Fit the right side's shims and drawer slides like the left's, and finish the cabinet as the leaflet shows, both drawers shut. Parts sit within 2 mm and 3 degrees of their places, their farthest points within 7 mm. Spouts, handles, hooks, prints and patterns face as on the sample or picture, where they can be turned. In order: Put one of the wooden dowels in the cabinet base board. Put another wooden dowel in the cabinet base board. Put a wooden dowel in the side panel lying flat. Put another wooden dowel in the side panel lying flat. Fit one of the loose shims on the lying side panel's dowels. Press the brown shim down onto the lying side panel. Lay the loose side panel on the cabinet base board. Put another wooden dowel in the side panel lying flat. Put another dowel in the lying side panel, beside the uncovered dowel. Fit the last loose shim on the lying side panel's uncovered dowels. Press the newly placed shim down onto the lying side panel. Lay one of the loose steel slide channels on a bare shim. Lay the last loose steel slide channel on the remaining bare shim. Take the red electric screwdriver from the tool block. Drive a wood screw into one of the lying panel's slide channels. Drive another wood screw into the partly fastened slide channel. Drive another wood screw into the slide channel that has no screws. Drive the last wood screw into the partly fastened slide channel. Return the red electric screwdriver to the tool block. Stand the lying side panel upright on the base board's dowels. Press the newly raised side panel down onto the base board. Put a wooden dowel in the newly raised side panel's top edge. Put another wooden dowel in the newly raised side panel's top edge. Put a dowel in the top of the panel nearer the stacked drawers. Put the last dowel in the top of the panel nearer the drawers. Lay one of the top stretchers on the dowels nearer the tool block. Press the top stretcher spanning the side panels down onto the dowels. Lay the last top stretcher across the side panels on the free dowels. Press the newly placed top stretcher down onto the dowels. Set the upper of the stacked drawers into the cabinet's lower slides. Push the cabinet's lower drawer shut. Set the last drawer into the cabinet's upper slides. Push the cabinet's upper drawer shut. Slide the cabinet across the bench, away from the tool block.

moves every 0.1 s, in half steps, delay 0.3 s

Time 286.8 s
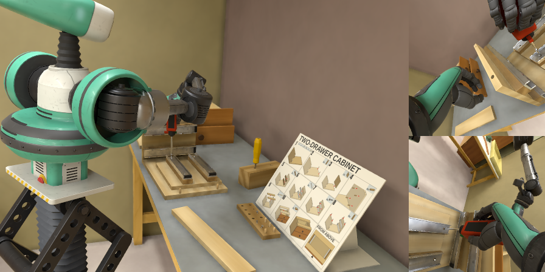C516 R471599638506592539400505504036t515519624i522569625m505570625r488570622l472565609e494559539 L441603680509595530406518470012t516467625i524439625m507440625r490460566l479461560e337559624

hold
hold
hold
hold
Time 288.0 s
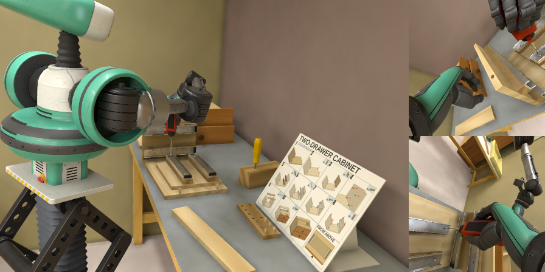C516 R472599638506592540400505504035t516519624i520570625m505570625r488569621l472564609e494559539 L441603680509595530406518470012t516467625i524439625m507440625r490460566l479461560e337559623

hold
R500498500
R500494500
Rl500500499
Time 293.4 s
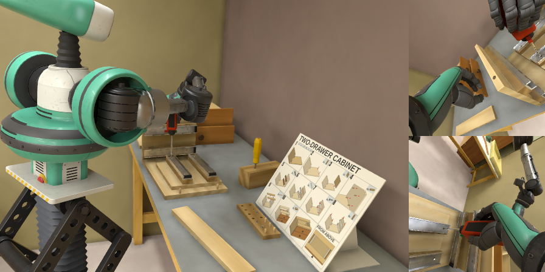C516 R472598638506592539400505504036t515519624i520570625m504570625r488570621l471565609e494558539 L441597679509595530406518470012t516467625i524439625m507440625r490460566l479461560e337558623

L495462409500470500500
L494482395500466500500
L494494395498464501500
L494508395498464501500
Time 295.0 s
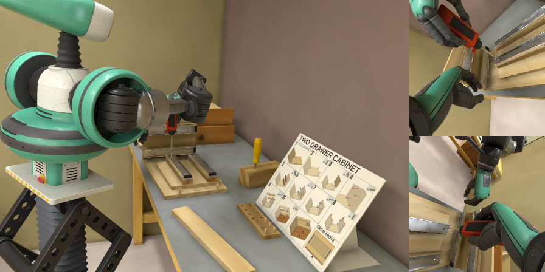C516 R472598638506592539400505504036t515519624i520570625m504570625r488570621l471565609e494558539 L437626635492595530433517428012t516467625i524439625m507440625r490460566l479461560e342569624

hold
hold
hold
hold
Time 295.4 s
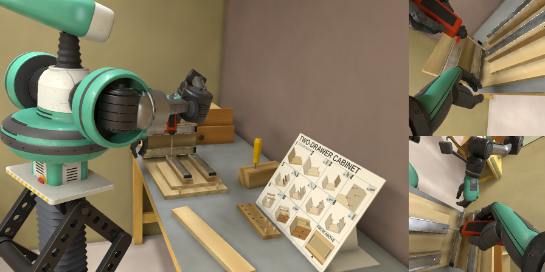C516 R472598638506592539400505504036t515519624i520570625m504570625r488570621l471565609e494558539 L437635635492595530433518428012t516467625i524439625m507440625r490460566l479461560e343572623

R502500499
R503500498
hold
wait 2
Rt500544483i501475491r499495499l501500500
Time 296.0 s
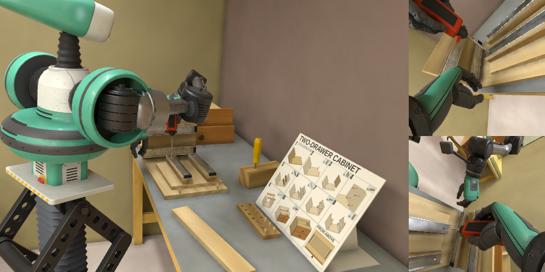C516 R472598638506592539400505504036t515519624i520570625m504570625r488570621l471565609e494559539 L437635635492595530433518428012t516467625i524439625m507440625r490460566l479461560e343572623

R500498500
hold
Ri498477492l501499499
hold
Rt502544483l501497499
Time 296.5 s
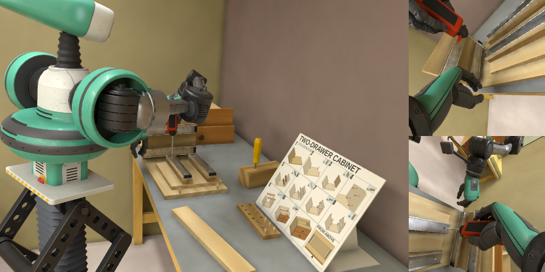C516 R473598638506592539400505504036t514519624i522569625m504570625r487570622l471566609e494559539 L437635635492595530433518428012t516467625i524439625m507440625r490460566l479461560e343572623

hold
R502498503
R506500508
hold
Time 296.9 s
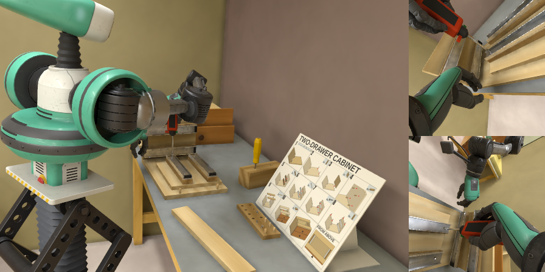C516 R473598638506592539400505504036t513519624i521569625m504570625r487570622l471565609e494559539 L437635635492595530433518428012t516467625i524439625m507440625r490460566l479461560e343572623

hold
hold
hold
hold
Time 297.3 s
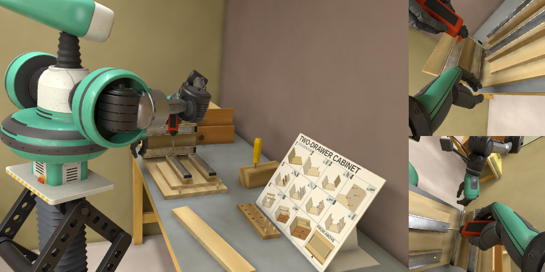C516 R473599639506592539400504504036t513519624i521569625m504570625r487570622l471565609e492558540 L437635635492595530433518428012t516467625i524439625m507440625r490460566l479461560e343572623

R500498500
R501498502
Rt503544483i500476492r501494499
hold
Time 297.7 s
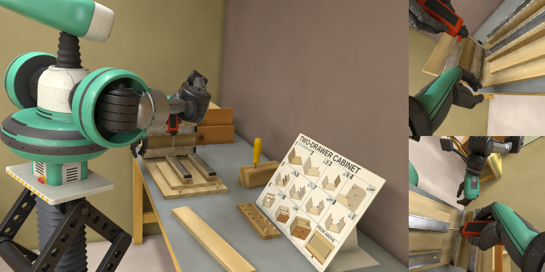C516 R473599639506592540400505504036t513519624i521569625m504570625r487570622l471565609e492558540 L437635635492595530433518428012t516467625i524439625m507440625r490460566l479461560e343572623

hold
R502500499e502492499
R503502500e500490503
hold
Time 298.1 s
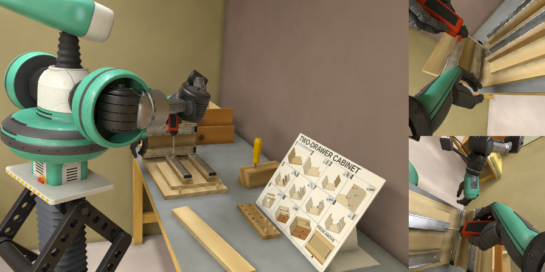C516 R473599639506592540400505504036t514519624i522569625m504570625r487570622l471565609e492558540 L437635635492595530433518428012t516467625i524439625m507440625r490460566l479461560e343572623

hold
R500502500
hold
Rt504545483i498477492r500493498
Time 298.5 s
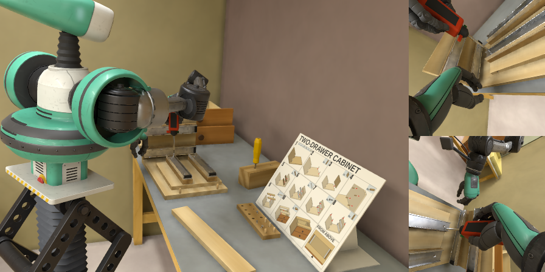C516 R474599639506592540400505504036t514519624i522569625m504570625r487570622l471565609e492557541 L437635635492595530433518428012t516467625i524439625m507440625r490460566l479461560e343572623

hold
hold
hold
Rr501494499l500499500
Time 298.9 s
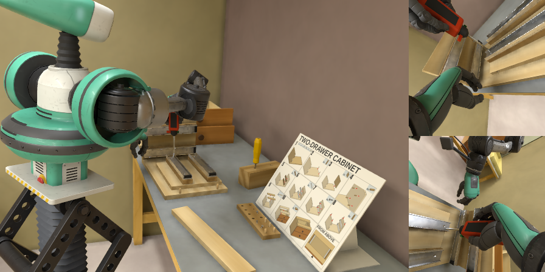C516 R474599639506592540400505504036t514519624i522569625m504570625r487570622l471565609e492557541 L437635635492595530433518428012t516467625i524439625m507440625r490460566l479461560e343572623

hold
R500498500
R500496500
hold
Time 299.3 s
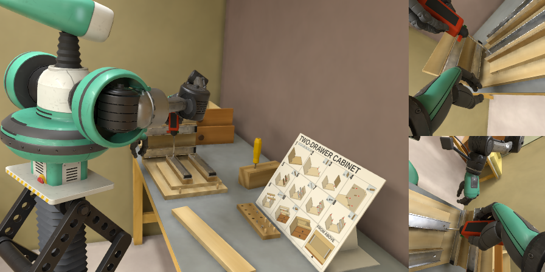C516 R474599639506592540400505504036t514519625i521569625m504570625r487570622l471564609e492557540 L437635635492595530433518428012t516467625i524439625m507440625r490460566l479461560e343571623

R498496501i499476492l501500500
hold
hold
hold
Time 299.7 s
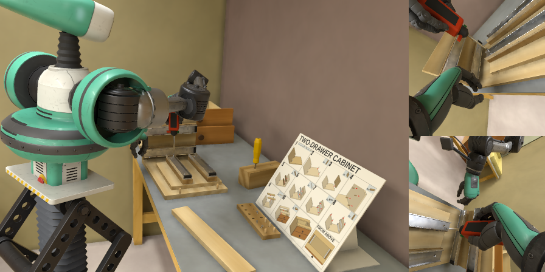C516 R474599639506592539400505504036t515519625i521569625m504570625r488570622l471564609e492557541 L437635635492595530433518428012t516467625i524439625m507440625r490460566l479461560e343572623

R499496498
hold
hold
R498496497
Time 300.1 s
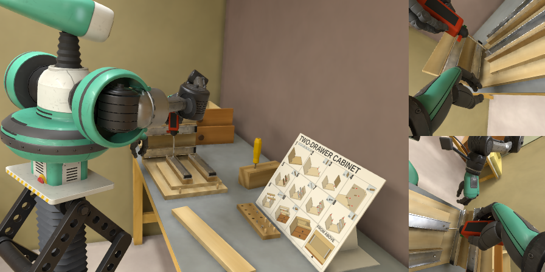C516 R474598639506592539400504504036t515519625i522569625m504570625r488570622l471565609e492557541 L437635635492595530433518428012t516467625i524439625m507440625r490460566l479461560e343571623

R495496494
hold
hold
hold
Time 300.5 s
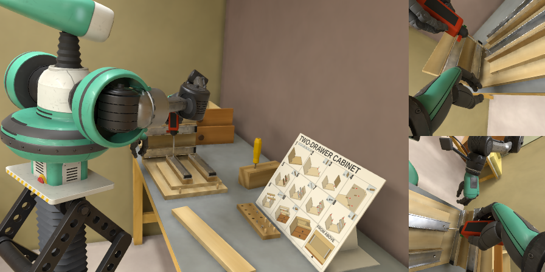C516 R473598639506592540400505504036t515519625i522569625m504570625r488570622l471565609e493557540 L437635635492595530433518428012t516467625i524439625m507440625r490460566l479461560e343571623

R502500503
R505502506
R504500505e494492505
Rt504545483l502499500
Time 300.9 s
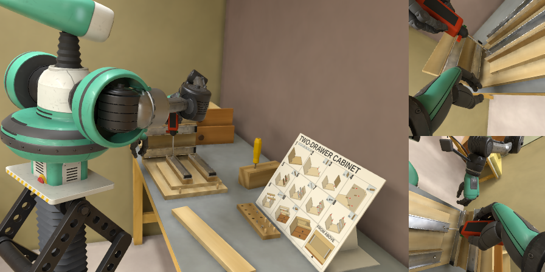C516 R474598639506592540400504504036t515519625i522569625m504570625r488570622l471565609e492557540 L437635635492595530433518428012t516467625i524439625m507440625r490460566l479461560e343571623

hold
hold
R498502497
R498502494
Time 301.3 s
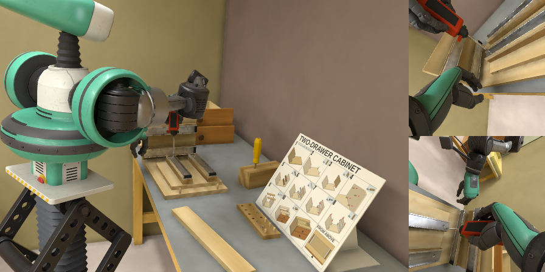C516 R474598640506592540400504504036t515519625i522569625m504570625r488570622l472565609e492556541 L437635635492595530433518428012t516467625i524439625m507440625r490460566l479461560e343571623

hold
R500502497
hold
hold
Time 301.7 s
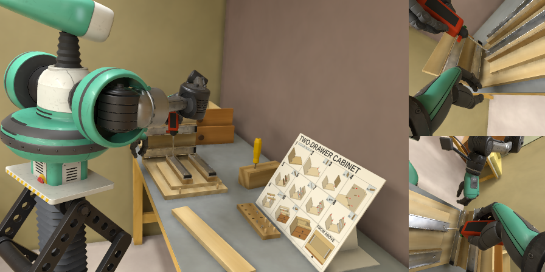C516 R474599639506592540400504504036t516519625i522569625m504570625r488570622l472564609e493556540 L437635635492595530433518428012t516467625i524439625m507440625r490460566l479461560e343571623

hold
R500498500
R500496500
hold
R500496500r500494498l500499500
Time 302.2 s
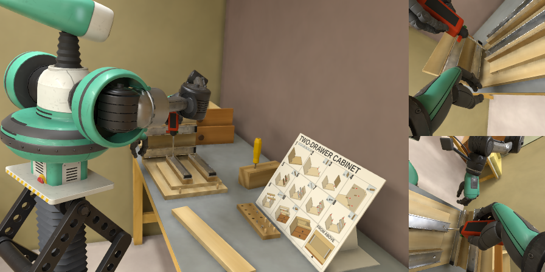C516 R473599639506592540400504504036t516519625i522569625m504570625r488570622l472564609e493556540 L437635635492595530433518428012t516467625i524439625m507440625r490460566l479461560e343571623

hold
hold
R500494500
hold
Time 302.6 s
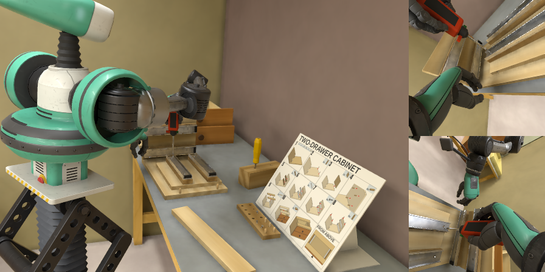C516 R474598639506592540400505504036t516519625i522570625m504570625r487569621l472564609e493556540 L437635635492595530433518428012t516467625i524439625m507440625r490460566l479461560e343571623

hold
R499496498
hold
Rt502545482l501501500
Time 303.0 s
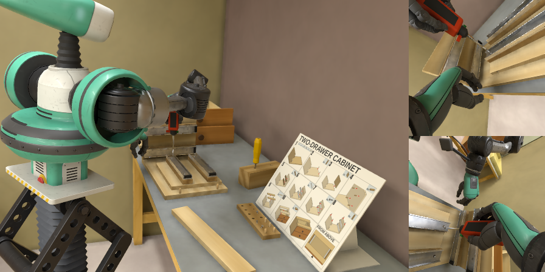C516 R474598639506592540400504504036t516519625i522570625m504570625r487569621l472564609e492556540 L437635635492595530433518428012t516467625i524439625m507440625r490460566l479461560e343571623

L502494499
L500474500
Rl500499500 L500448500
L499420498
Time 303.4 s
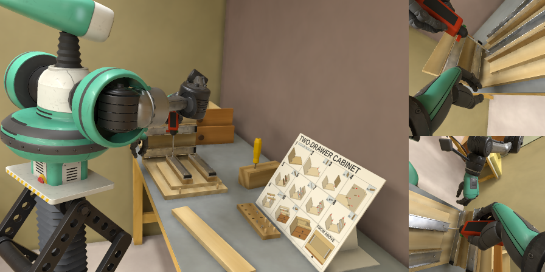C516 R474598639506592540400504504036t516519625i522570625m504570625r487569621l472565609e492556540 L437635635492595530433518428012t516467625i524439625m507440625r490460566l479461560e343571623

L500402497
L500392500
L500390503500500500500
Rt501544482l501501500 L503388508499500498500e495460506
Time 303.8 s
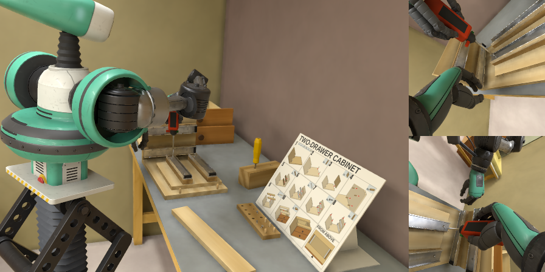C516 R474598639506592540400504504036t516519625i522570625m504570625r487569621l471564609e492556540 L437620635493595530433518428012t516467625i524439625m507440625r490460566l479461560e342567624

L506390515496502495500
L514398535490504487500
Rl501498500 L519414553484504482500
L524442569480504477500
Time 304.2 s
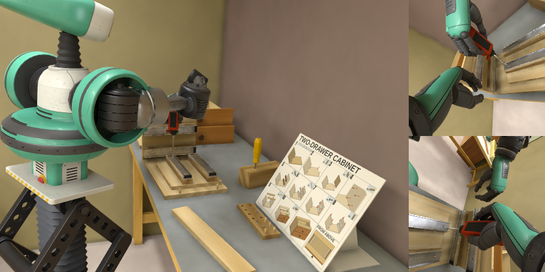C516 R474598639506592540400504504036t515519625i522569625m504570625r487570621l472565609e492556540 L438600636494595529433518428012t516467625i524439625m507440625r490460566l479461560e340559625

L530470577478506474500
Rl500500499 L531490582477506472500
L531498582476506471500
L531502582476508471500
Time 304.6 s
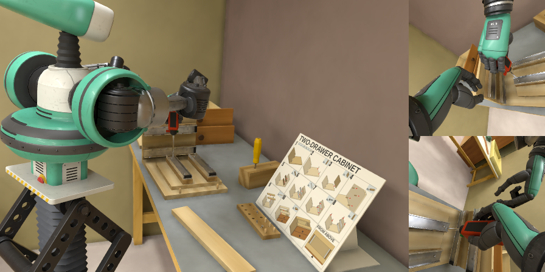C516 R474598639506592540400504504036t515519625i522569625m504570625r487570621l472564609e492556540 L444584649510598516433518428012t516467625i524439625m507440625r490460566l479461560e337556624

Rl501498500 L531504582477508472500
L529504583475506474500
L532506583475504474500e537516513
L532516583475504474500e549518516
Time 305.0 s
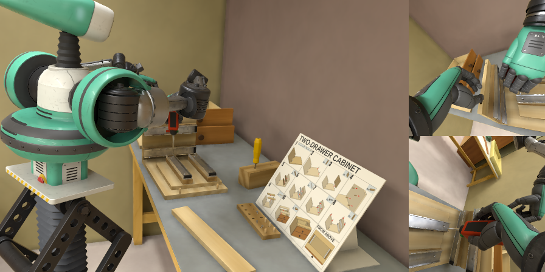C516 R474598639506592540400505504036t515519625i522569625m504570625r487570621l472565608e492556540 L450584663527596499433519428012t516467625i524439625m507440625r490460566l479461560e339557625

Ri498475491l501500500 L533532580476506475500
L527560567479506478500
L520588550484504485500
L510604527491502492500
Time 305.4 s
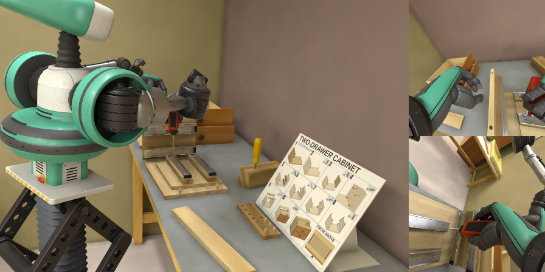C516 R474598639506592540400505504036t515519625i522569625m504570625r487570621l472564609e493556540 L457585679544588481433518428012t516467625i524439625m507440625r490460566l479461560e350561628

L504604509496500495500
L500590500
L498570497
L499540496
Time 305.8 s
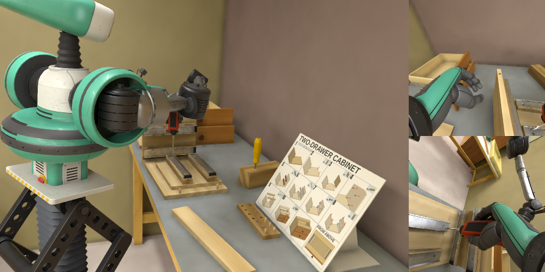C516 R474598639506592540400504504036t515519624i519570625m504570625r487569621l472564609e493556540 L462604688552580470433517428012t516467625i524439625m507440625r490460566l479461560e358571627

hold
hold
hold
hold
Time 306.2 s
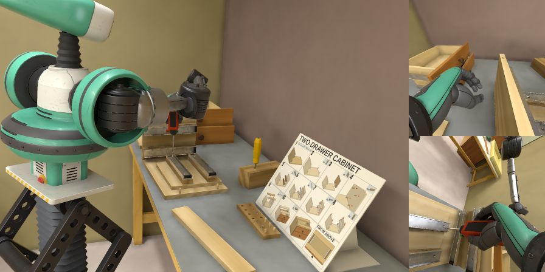C516 R474598639506592540400504504036t515519624i519570625m504570625r487569621l472564609e492556540 L461614688553580471433518428012t516467625i524439625m507440625r490460566l479461560e359575626

Rt501544483r501495499l500499500
L499498498
hold
Rt501544483l501501500
hold
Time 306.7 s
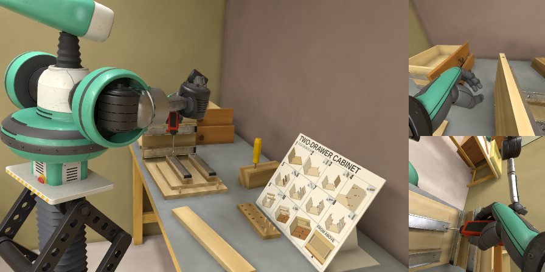C516 R474598639506592540400504504036t515519625i519570625m504570625r487570621l471564609e492556540 L461614688552580471433518428012t516467625i524439625m507440625r490460566l479461560e359575626

hold
R498496494
R497496490t501544483i501475491l500499500
hold
hold
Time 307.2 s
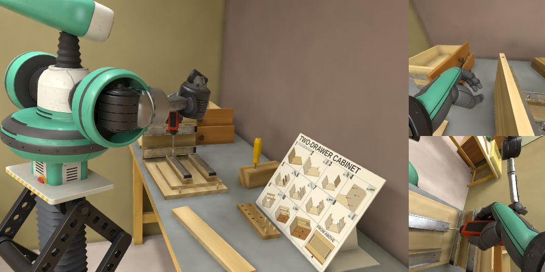C516 R474598639506592540400504504036t515519625i519570625m504570625r487570621l471565609e493556540 L461614688552580471433518428012t516467625i524439625m507440625r490460566l479461560e359575626

R499498498
hold
hold
R496498498
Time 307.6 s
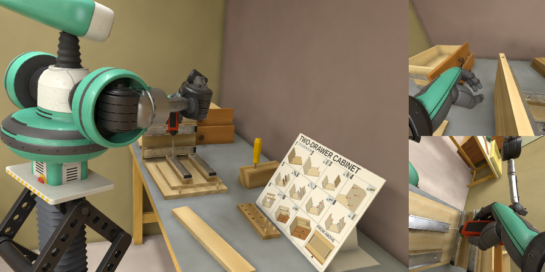C516 R473598638506592539400504504036t514519625i522569625m504570625r488570622l471565609e494556539 L461614688552580471433518428012t516467625i524439625m507440625r490460566l479461560e359575626

R494498499l501500500
hold
hold
hold
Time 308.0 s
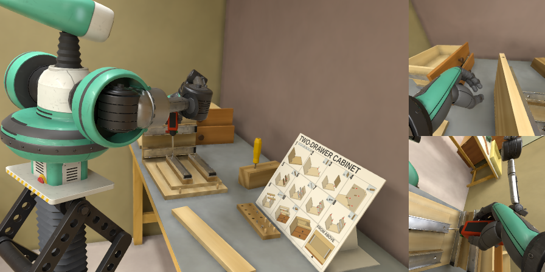C516 R473598638506592539400505504036t514519625i522569625m504570625r488570622l471565609e494556539 L461614688552580471433518428012t516467625i524439625m507440625r490460566l479461560e359575626

R497498500
hold
R497498500
hold
Rt502544483l501499499
